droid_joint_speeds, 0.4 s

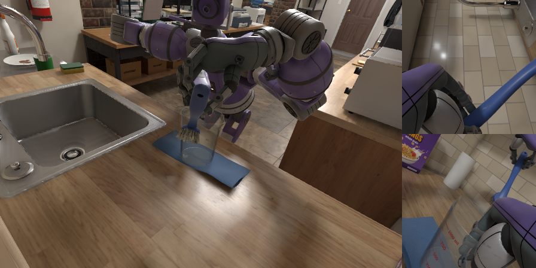R joints 133 1 -89 113 -136 68 -100, 413 237 121, 26 26 -93, 66 66 36, 0, tips 15 38 124, 21 52 125, 4 52 125, -12 59 121. L joints 112 63 -36 80 87 -62 -68, 647 404 307, 80 24 -54, -41 89 -22, 19, tips 15 -30 124, 20 -64 125, 4 -64 125, -12 -60 121. Torso joints 361. Camera 912 606 472, -67 -48 -56, -64 76 11

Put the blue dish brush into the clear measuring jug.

[0.00, 0.00, 0.00, 0.00, 0.00, 0.00, 0.00, 0.95, 0.000, -0.035, 0.008, 0.004, 0.021, 0.006, -0.001, 0.014, 0.004, 0.000, 0.011, 0.000, 0.00, 0.00, 0.00, 0.00, 0.00, 0.00, 0.00, 0.96, 0.000, 0.000, 0.000, 0.000, 0.000, 0.000, 0.000, 0.000, 0.000, 0.000, 0.000, 0.000, 0.000]
